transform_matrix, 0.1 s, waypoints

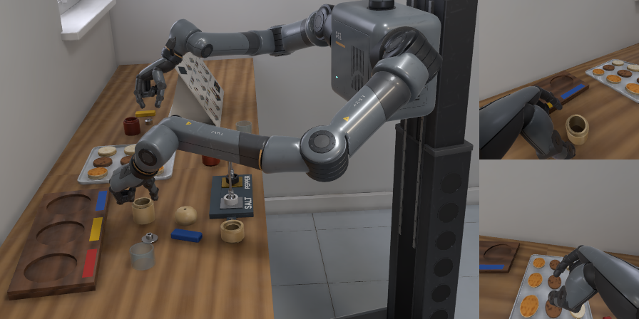R 597 -337 1043, 15 39 -91, 84 -53 -10, 14, tips 17 25 124, 25 68 125, 6 44 75, -13 40 67. L 688 31 937, -23 -39 -89, -92 40 6, 44, tips 17 -5 123, 27 -88 125, 6 -44 75, -13 -40 67. Base. Camera 751 1387 1610, -21 -89 -41, -97 25 -6
right matrix: 0.520 0.842 0.146 0.597 0.750 -0.531 0.394 -0.337 0.409 -0.096 -0.908 1.043; gripper: 0.014; thumb: 0.017 0.025 0.124; index: 0.025 0.068 0.125; middle: 0.006 0.044 0.075; ring: -0.013 0.040 0.067
left matrix: -0.333 -0.916 -0.225 0.688 -0.829 0.398 -0.394 0.031 0.450 0.055 -0.891 0.937; gripper: 0.044; thumb: 0.017 -0.005 0.123; index: 0.027 -0.088 0.125; middle: 0.006 -0.044 0.075; ring: -0.013 -0.040 0.067
base: 0.000 0.000 0.000

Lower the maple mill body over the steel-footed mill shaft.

right matrix: 0.516 0.844 0.145 0.596 0.753 -0.528 0.393 -0.337 0.408 -0.093 -0.908 1.044; gripper: 0.015; thumb: 0.017 0.024 0.124; index: 0.025 0.067 0.125; middle: 0.006 0.044 0.074; ring: -0.013 0.041 0.066
left matrix: -0.333 -0.916 -0.225 0.685 -0.828 0.398 -0.394 0.024 0.451 0.055 -0.891 0.932
base: 0.000 0.000 0.001
